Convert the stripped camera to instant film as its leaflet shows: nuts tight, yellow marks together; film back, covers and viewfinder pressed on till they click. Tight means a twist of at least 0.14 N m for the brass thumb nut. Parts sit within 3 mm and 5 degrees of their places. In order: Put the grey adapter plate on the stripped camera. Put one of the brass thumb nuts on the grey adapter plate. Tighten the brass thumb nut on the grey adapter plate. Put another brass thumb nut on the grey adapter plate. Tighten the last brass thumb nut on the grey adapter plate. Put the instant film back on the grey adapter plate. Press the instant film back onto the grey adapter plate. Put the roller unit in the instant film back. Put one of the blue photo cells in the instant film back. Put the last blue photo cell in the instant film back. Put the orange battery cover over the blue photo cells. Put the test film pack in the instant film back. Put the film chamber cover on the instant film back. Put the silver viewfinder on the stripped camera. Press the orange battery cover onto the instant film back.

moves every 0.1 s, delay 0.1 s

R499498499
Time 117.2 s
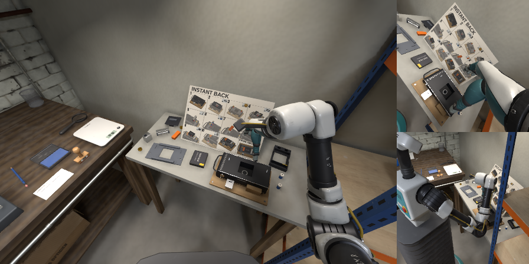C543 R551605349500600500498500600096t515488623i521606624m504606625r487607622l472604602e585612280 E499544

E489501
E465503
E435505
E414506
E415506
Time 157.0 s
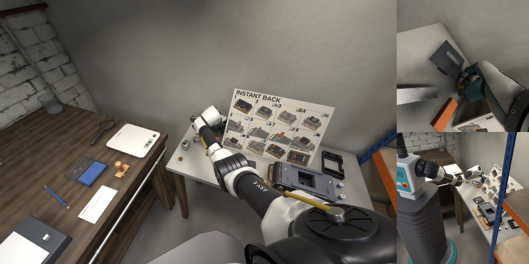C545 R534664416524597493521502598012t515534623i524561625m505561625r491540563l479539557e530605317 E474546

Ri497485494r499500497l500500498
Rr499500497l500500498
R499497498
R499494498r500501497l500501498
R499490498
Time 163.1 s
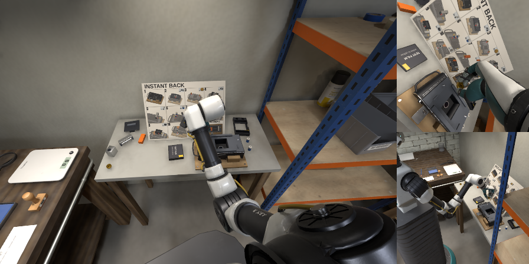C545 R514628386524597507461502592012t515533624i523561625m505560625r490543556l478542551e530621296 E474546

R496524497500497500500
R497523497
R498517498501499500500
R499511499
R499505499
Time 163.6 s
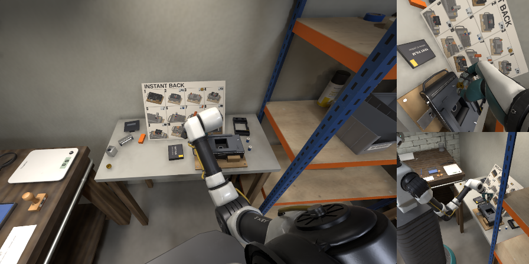C545 R513640385524597508457503590012t515533624i523561625m505560625r490543556l478542551e531624291 E474546

R500502499
hold
hold
hold
R499499498
R498500498
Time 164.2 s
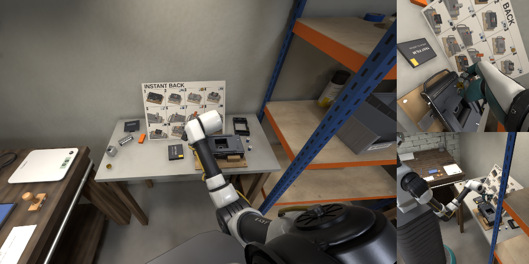C545 R513642386523597509457502590012t515533624i523561625m505560625r490543556l478542551e532625290 E474546

R498501499
R499501499
R499501499
R500502498
R500501499
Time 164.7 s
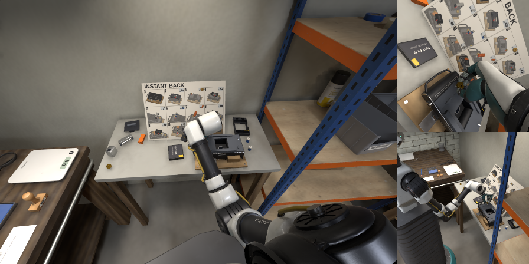C545 R512644386523597509457502590012t515533624i523561625m505560625r490543556l478542551e531625289 E474546

R500500499
R499499499
hold
hold
hold
R500500499
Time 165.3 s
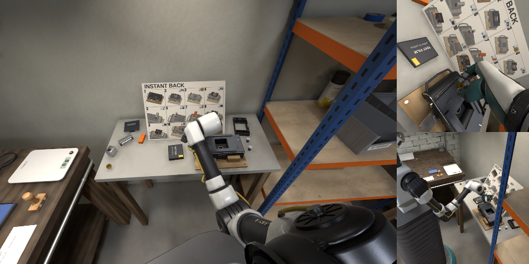C545 R512645385523597509457502590012t515533624i523561625m505560625r490543556l478542551e532625289 E474546

R500501499
R499501498
hold
hold
Rt503520493i498488496m500492496
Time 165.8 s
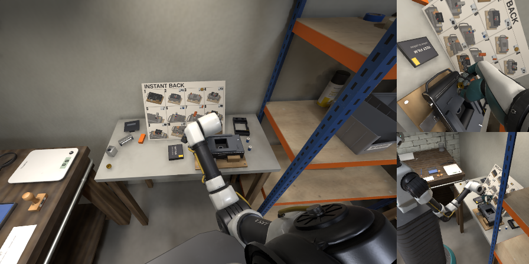C545 R512645386523597509457502590012t514533624i523561625m505560625r490543556l478542551e532625289 E474546

Rt501507498i500496499m500497499
Rt500499500i500501500m500501500
Rt500497500i500503500m500503500
Rt500495500i499505500m500505500
Rt501494500i500507500m501506500r500500503l500498503
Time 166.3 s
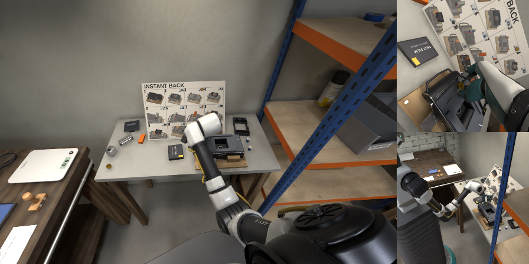C545 R512645385523597509457502590018t514530624i523563625m505563625r490543556l478542551e532625289 E474546

Rt501496500i500504500m501505500r500499504l500499503
Rm501502500r500498507l501498506
R500498500499500501500r500499504l501500504
R501498500498500505500i501499500r500500504l500499502
R502498500497500508500r500500502l500500502
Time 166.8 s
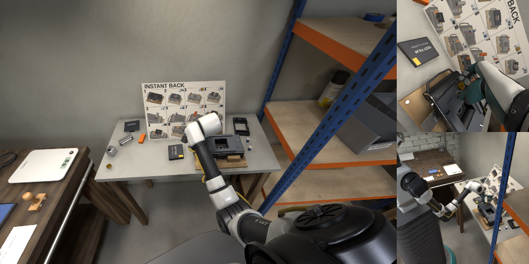C545 R512645386522597508457502590027t514526624i523568625m506568625r490541562l479540556e532625289 E474546

R502498500496500511500r500500502
R502498500495500512500r500500502
R502498500496500511500r500500502l500500501
R502499499497497509500r500499501
R501499499498480505500
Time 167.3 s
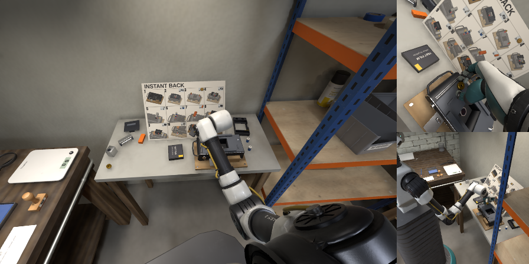C545 R512646386504600501456501590027t514526624i524567625m506568625r490541566l478540558e541624292 E474546

R500498499499462502500l501500501
R500497500500454501500
R500498499500452500500l501499501
R500498500500450500500
R499498500500451500500
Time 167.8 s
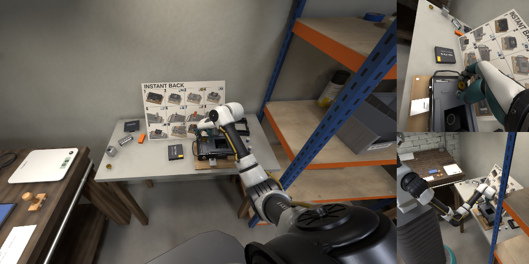C545 R513646386501600500409501541027t514526624i524567625m506568625r490540566l479539559e554618302 E474546

R499497500500451501500
R499497499500451501500
R499497499500453500500
R499497499500456500500
R499497498500470500500
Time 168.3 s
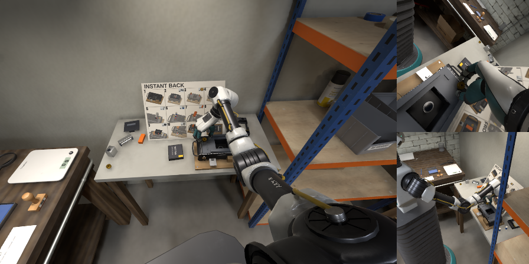C545 R513646386500600500410500457027t514526624i524567625m506568625r490540566l479539560e544603320 E474546

R499497497500486500500
hold
hold
hold
hold
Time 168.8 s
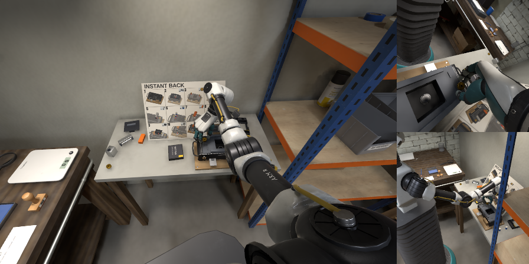C545 R513645386500600500420500440027t514526624i524567625m506568625r490540566l479539560e538596325 E474546

R499499499
hold
R500499499
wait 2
R499497498500501500500t501503500i500497500m500497500
R499497498500502499500t501504500i500495500m500495500
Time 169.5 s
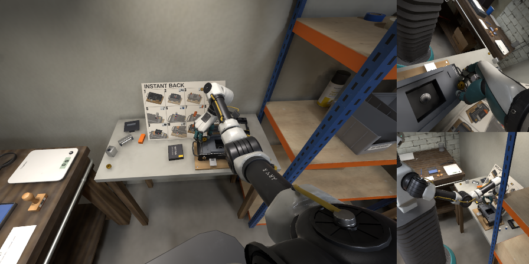C545 R513646386500600500420500440027t514526624i524567625m506568625r490540566l479539560e537596325 E474546

R500497498500502499500m500495500
R500498498500502500500t500504500i500495500m500495500
R500498498500502500500i500495500m500495500
R500498499500502500500t500503500i500495500m500495500
R499498499500502500500i499499499m500498499
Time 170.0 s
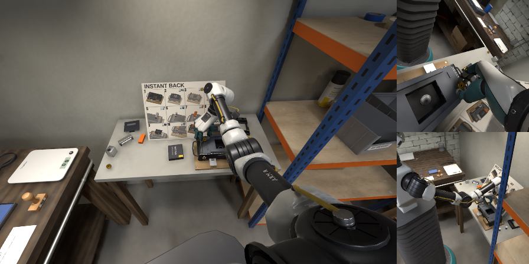C545 R513646386500600500418500443016t515530624i524561626m506562626r490540566l479539560e538597325 E474546

R500499499500505500500t501509497i499497498m500496497r500501498l500500498
R500499499501520500500t502515495i498494497m500493496r500500497l500500497
R500498499501536500500t501511497i499495499m500495498l501500497
R500498498500547500500i499494498m500495498r500500497l501500497
R500498498500552501500t501511497i498492498m499493498r500500497
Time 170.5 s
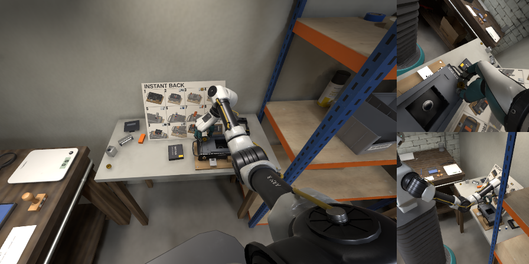C545 R513646386501600500405501468014t516532624i524561625m506561625r490540563l479539557e545604319 E474546

R499498498501554501500t501513496m499492497l500500498
R499498498501555500500t501514495i498492497r500500497l500500498
R499498498500555500500l500500498
R499498499500555500500r499501497l500501498
R499498499501556500500
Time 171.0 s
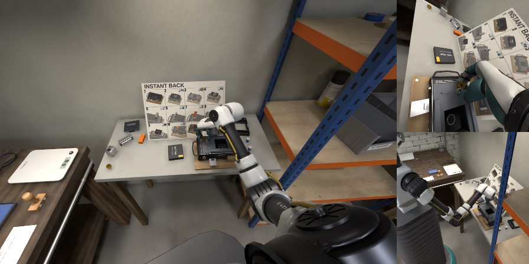C545 R513646386500600499419501559013t515532624i524560625m505561625r491540559l479539554e553619300 E474546

R499498499501555499500
R500498499500555499500r500501499l500501499
R500498499500555499500
R500498499500555499500
R499498499500555499500t501511497i499493498m500494497r500501499l500501499
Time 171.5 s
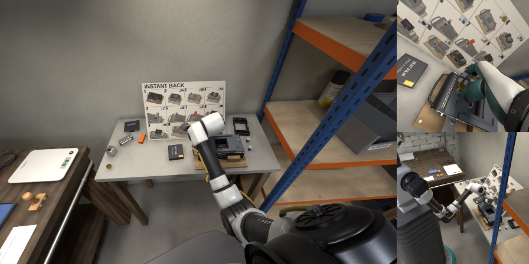C545 R513646386499600500505500600013t515532624i524561625m505560625r490541557l478541552e533625289 E474546

R500498499500555499500t501510497i499494498m500495497
R500498499500555499500t501512497m500494497r500501499
R499498499500554499500t501514496i498493498r500501499
R499498498500554500500
R500498499500555500500
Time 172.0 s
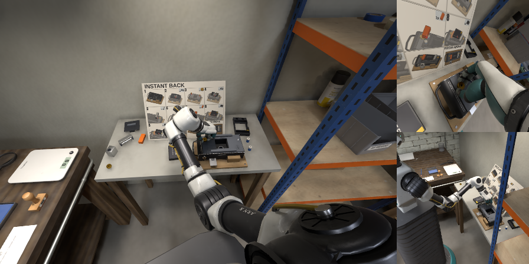C545 R513646386500600500586500551014t515532624i524560625m506560625r490542556l478542551e515615298 E474546

R500498499500555500500i499492497m500493497
R500497498500541500500
R500497498500520500500
hold
Rt501509497i499496499m500496498
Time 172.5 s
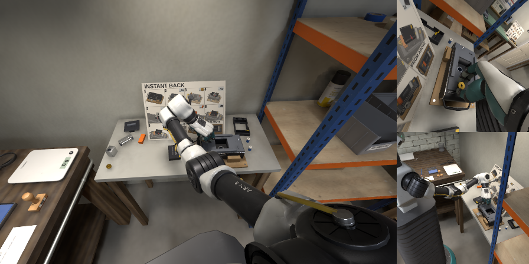C545 R513646385500600500597500477013t515532624i524560625m506560625r490543556l478542551e510599314 E474546

hold
R500497498500501500500t500504499i499498499m500498499
Rt500501500i500500499m499500500
Rt500498500i500502500m500502500
R499498498500498500500t500496500i500504500m500504500
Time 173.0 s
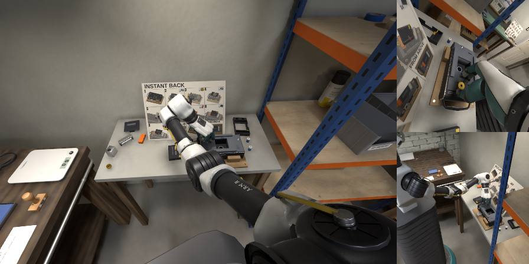C545 R513646386500600500597500476015t515531624i524561625m505561625r490543556l478542551e510599314 E474546

R499499498500483500500i500504500m500504500
R499500499500463500500m500503500
R500499498500449500500i500502500m500503500r500498503l500499501
R500498498500445500500i500502500m501502500r500498506l501498505
R500498498501444500500r500499504l500499504
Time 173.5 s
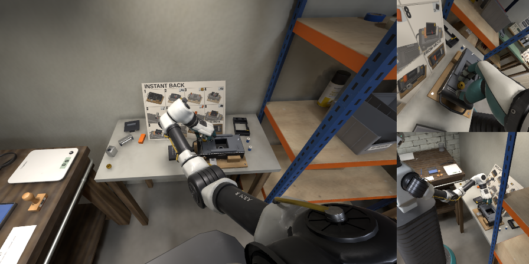C545 R513646386499600500598501520024t515527624i524565625m505565625r490542556l478542551e512609305 E474546

R500499498501445500500r499501505l500499503
R500499499501444499500i500501501r500499505l501498503
R500498499501445499500r500499505l501498503
R500498499500445500500m500501500
R500498499500444500500l500500501
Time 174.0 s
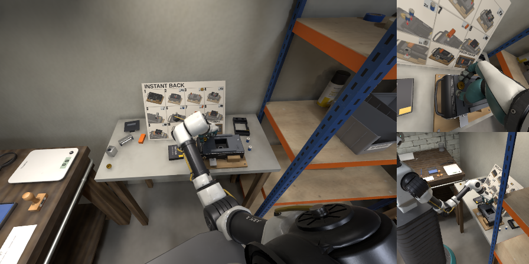C545 R513646386500600500536500593026t515527624i524568625m506567625r490540565l479538557e525623290 E474546

R499498499500444501500l500501501
R499499499500445501500
R499499499500444501500l500501501
R500499499499444501500
R500498499499444501500
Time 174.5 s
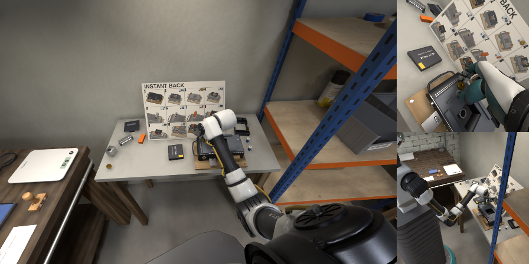C545 R512646386501600500441500581026t515527624i524568626m506568625r490540566l479539559e548623295 E474546

R500497499499444501500
R499498499499445501500
R500497500499445500500
R500497500499448500500
R499497499499452501500
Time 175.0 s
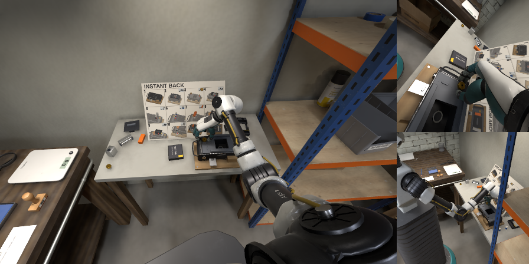C545 R513646386501600501400501494026t515527624i524568626m506568625r490540566l478539559e550609313 E474546

R499498498499459500500
R499496498500474500500
R500496497500489500500
R501498497
hold
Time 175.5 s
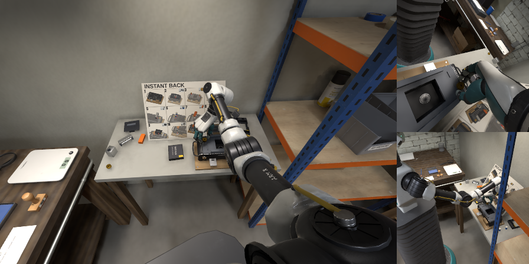C545 R513646386500600500420500440026t515527624i524568626m506568625r490540566l478539559e538596325 E474546

Rt500504501i500494500m500496501
R499498499500501500500
R499498499500502500500t500504500i500494500m500495500
R500498499500503500500t500506500i500494500m500494500
Rt500504500i500494500m500494500
